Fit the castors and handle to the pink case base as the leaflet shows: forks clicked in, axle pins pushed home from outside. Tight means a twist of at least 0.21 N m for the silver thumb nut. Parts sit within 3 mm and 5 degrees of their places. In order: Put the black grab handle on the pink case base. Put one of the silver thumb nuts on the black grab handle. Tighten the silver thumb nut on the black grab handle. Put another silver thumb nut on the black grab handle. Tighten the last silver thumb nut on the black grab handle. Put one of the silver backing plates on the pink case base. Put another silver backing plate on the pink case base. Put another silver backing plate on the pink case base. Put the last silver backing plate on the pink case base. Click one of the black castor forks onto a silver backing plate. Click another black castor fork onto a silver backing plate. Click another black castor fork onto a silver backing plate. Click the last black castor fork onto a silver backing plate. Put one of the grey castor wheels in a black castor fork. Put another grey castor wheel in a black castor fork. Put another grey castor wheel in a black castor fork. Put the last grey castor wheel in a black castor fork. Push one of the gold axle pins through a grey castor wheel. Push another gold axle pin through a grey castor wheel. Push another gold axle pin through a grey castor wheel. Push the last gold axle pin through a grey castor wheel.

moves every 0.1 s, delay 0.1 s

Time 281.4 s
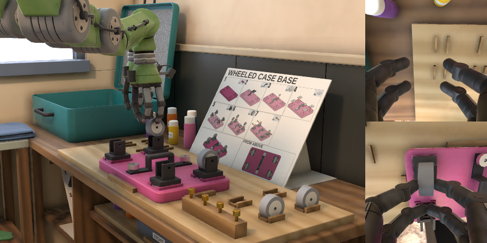C510 R476561599506599491553489416015t518485647i518516647m482506643r482494643e452501529 L462564668500600500554500416043t518530646i518471646m482471646r482529646e419501603

R500499498501500500500
hold
hold
R501501497503500502500
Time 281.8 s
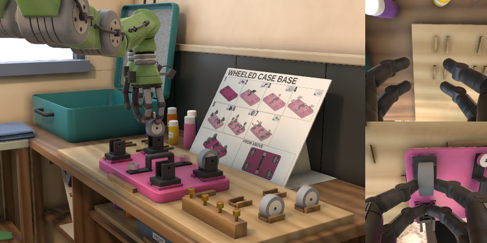C510 R476561598505600492553490416015t518485647i518516647m482506643r482494643e453501528 L462564668500600500554500416043t518530646i518471646m482471646r482529646e419501603

R502504495506500504500
R502509493507500504500
R501512494506500503500
R501513496
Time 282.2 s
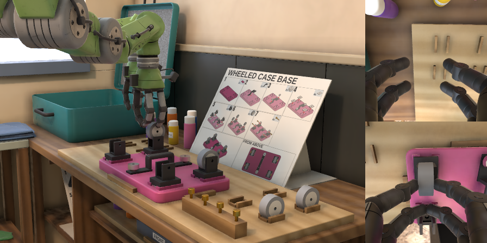C510 R476564597501600499554499416015t518485647i518516647m482506643r482494643e453506524 L462564668500600500554500416043t518530646i518471646m482471646r482529646e419501603

R500511498
R500507499
R500504499
hold
